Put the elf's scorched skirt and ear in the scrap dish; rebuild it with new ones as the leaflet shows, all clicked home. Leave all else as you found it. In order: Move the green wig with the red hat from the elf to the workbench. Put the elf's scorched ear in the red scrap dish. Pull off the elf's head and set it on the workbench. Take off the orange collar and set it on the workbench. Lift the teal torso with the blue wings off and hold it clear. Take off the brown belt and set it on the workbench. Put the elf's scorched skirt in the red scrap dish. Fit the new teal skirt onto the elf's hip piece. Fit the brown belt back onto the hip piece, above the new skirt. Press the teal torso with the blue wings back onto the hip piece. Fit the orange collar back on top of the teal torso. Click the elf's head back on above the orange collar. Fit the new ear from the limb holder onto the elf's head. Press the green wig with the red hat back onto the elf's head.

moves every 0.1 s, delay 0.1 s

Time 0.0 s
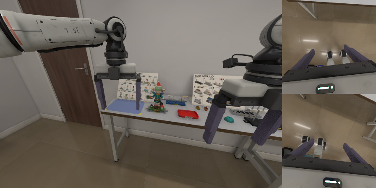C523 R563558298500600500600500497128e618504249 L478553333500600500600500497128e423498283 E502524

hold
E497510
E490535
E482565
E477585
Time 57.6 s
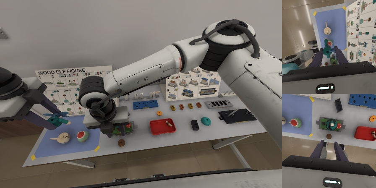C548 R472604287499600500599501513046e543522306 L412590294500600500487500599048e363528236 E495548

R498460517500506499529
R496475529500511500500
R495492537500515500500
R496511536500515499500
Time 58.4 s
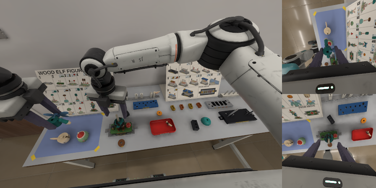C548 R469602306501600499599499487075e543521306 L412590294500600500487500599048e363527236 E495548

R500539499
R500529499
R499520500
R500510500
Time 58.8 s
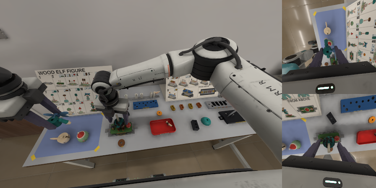C548 R469618306500600500599500487075e542530306 L412590294500600500487500599048e364528236 E495548

hold
hold
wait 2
R500500501
R500500501500500500460
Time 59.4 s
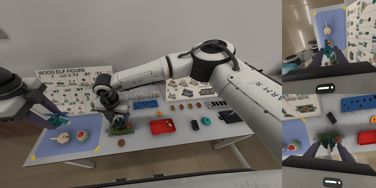C548 R469619306500600500599500487075e541531307 L412590294500600500487500599048e364528236 E495548

R500500501500500500460
R500500500500500500460
hold
R500500500500500500460
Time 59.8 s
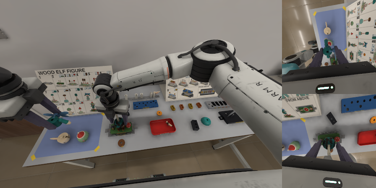C548 R469619306500600500599500487056e541531307 L412590294500600500487500599048e364528236 E495548

R500500500500500500490
R500500500500500500490
R500500500500500500490
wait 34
R500491500
R500481500e500486499
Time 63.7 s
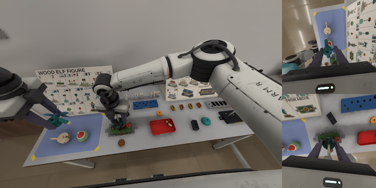C548 R469619306500600500599500487055e541531306 L412590294500600500487500599048e364527236 E495548

R500474500
R500472499
R500471499
R499471500
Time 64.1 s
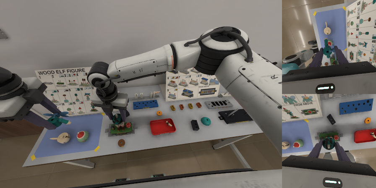C548 R469608306500600500599500487055e543525306 L412590294500600500487500599048e364528236 E495548

R500472500
R502471500
R512471500
R526474501500501500500
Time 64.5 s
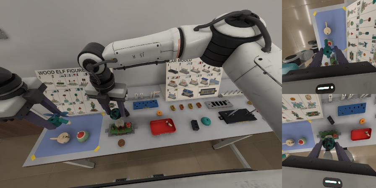C548 R470595306500600500599500487055e544519305 L412590294500600500487500599048e364527236 E495548

R540484501499502500500
R550495502
R553500502500501499500
R554501501500502499500e551498494
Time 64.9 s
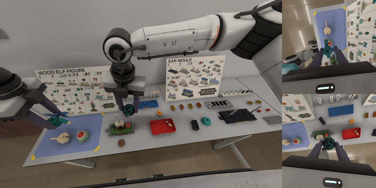C548 R488589307499600500599501485055e561514306 L412590294500600500487500599048e363528236 E495548

R554503501e551499490
R553507502499502499500e551502487
R550516502499502499500
R545527501500502499500
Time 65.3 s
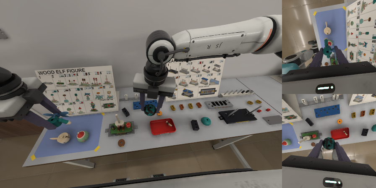C548 R511591308499600500598501482055e583514302 L412590294500600500487500599048e363528236 E495548

R535538501
R524545501
R513548500
R506547500
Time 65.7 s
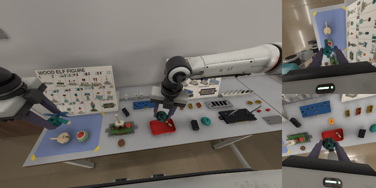C548 R525609308500600500598500481055e597523298 L412590294500600500487500599048e363528236 E495548

R502538500500500500500
R500526500e496510503
R500512500
hold
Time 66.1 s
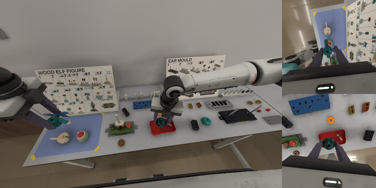C548 R526623308500600500598500481055e596531299 L412590294500600500487500599048e363527236 E495548

hold
hold
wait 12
R499513499
R499525499
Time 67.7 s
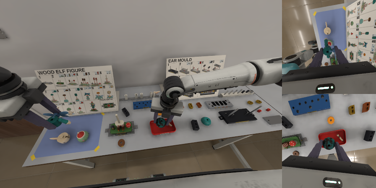C548 R526623308500600500598500481055e596531299 L412590294500600500487500599048e364527236 E495548

R500531500
R500530500
R500523500
R500515500501500500510
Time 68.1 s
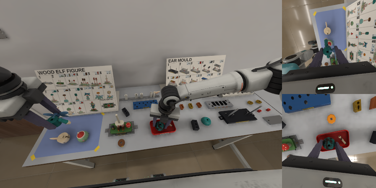C548 R525635308500600500598500481055e594538300 L412590294500600500487500599048e363527236 E495548

R500508500500500500507
hold
R500500500
hold
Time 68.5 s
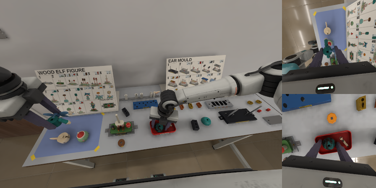C548 R525640308500600500598500481065e593541301 L412590294500600500487500599048e364527236 E495548

hold
hold
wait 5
R500488500
R502476500500500500503
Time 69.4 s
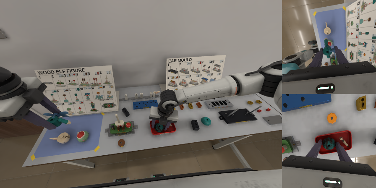C548 R525639308500600500598500481062e593540301 L412590294500600500487500599048e364527236 E495548

R511469501
R523469503500500500506
R537480505500499500500e533486478
R547494506500499500509e537492472
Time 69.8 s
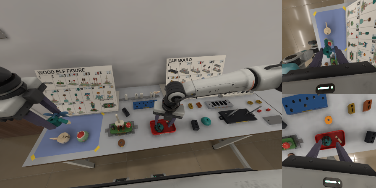C548 R531627308500600500598500481063e600534297 L412590294500600500487500599048e364527236 E495548

R551500506500499500500e537497468
R552501506499499500503e536499465
R552500506500499499500
R552500506500499499500
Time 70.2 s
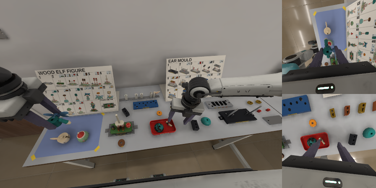C548 R552626311499600500598501483075e617532283 L412590294500600500487500599048e363528236 E495548

R552500506
R553500507500499499500
R552500507
R551500507500499499500
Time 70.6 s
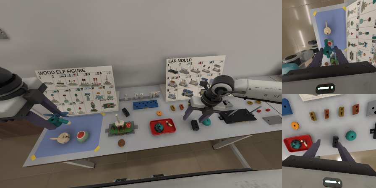C548 R575626314499600500599501484075e628534267 L412590294500600500487500599048e363528236 E495548

R550500507
R546501506500499499500
R535504504
R523506502
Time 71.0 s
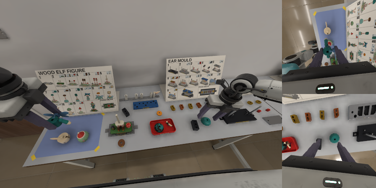C548 R596626317500600500599500486075e633535256 L412590294500600500487500599048e363528236 E495548

R511504501
hold
R500500501500500500500
hold
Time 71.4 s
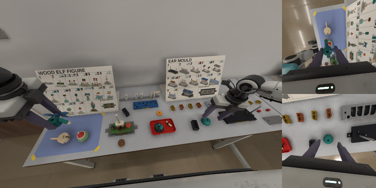C548 R602628318500600500599500486075e633536254 L412590294500600500487500599048e363528236 E495548

hold
hold
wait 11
R499508501500496500500
R498516502500493500500
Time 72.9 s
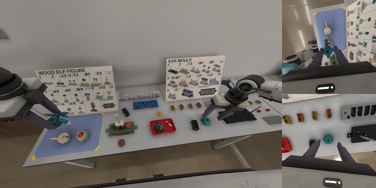C548 R602628318500600500599500486075e633536254 L412590294500600500487500599048e363528236 E495548

R498522501500495500500
R498525500500497500500e496501512
R499522500e497501510
R500515501e497502508
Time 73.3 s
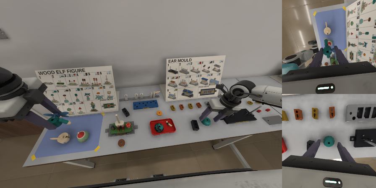C548 R601637318500600499600500493075e632537258 L412591294500600500487500599048e363528236 E495548

R500507500e499501503
R500502500
hold
R500500500500500500460
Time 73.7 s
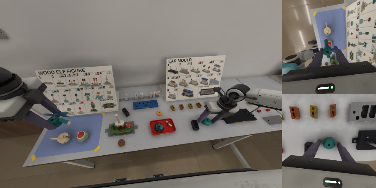C548 R601641318500600500600500494075e631537260 L412590294500600500487500599048e363528236 E495548

R500500500500500500460
R500500500500500500460
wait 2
R500500499500500500460
R500500499500500500490
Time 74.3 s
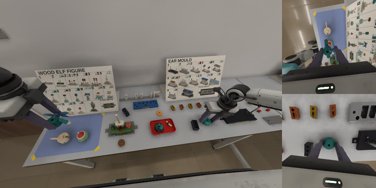C548 R601641318500600500600500494055e631537260 L412590294500600500487500599048e364528236 E495548

R500500500500500500490
R500500500500500500490
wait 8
R500488500
R500474500
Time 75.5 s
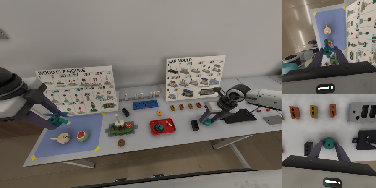C548 R601641318500600500600500494055e631537260 L412590294500600500487500599048e364528236 E495548

R499461501
R497453500
R493449499
R488449499
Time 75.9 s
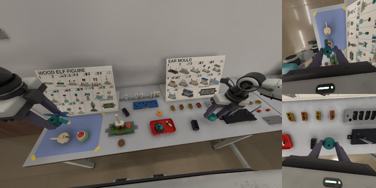C548 R600623318500600501600500494055e633535254 L412590294500600500487500599048e363528236 E495548

R481451499
R474455498
R467460497
R462466496499501500500e493484518
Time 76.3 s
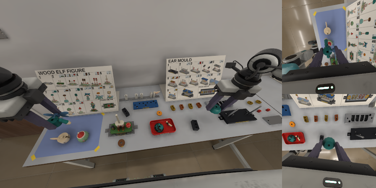C548 R591602317500600500600500494055e633532254 L412590294500600500487500599048e363528236 E495548

R456474496
R452480496500501500500
R449487496
R448492495500501501500e479483532
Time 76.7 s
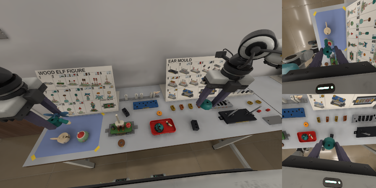C548 R572591316501600500600499492055e629526264 L412590294500600500487500599048e364528236 E495548

R447496495e475483533
R447498495500501501500e472485533
R447500495e469487533
R447500496500501501500e466488532
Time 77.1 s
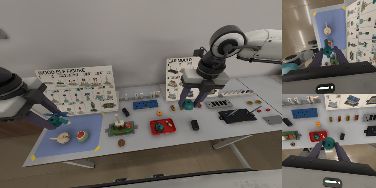C548 R549589313501600500600499491055e618518279 L412590294500600500487500599048e364527236 E495548

R447500496e462490531
R447500496e460490528
R447499495500501501500
R447500495
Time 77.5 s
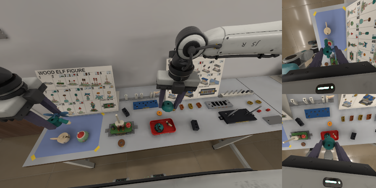C548 R525589311501600500599499490055e600513293 L412590294500600500487500599048e364528236 E495548

R447500495
R447500495
R448500495500501501500e452495511
R448500496
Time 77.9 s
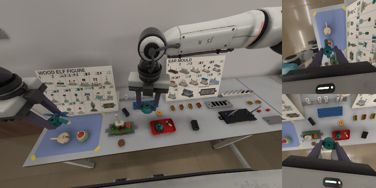C548 R502590309501600499599499489055e579511302 L412590294500600500487500599048e364527236 E495548

R448499496501501501500
R448500495
R451504496
R456509497
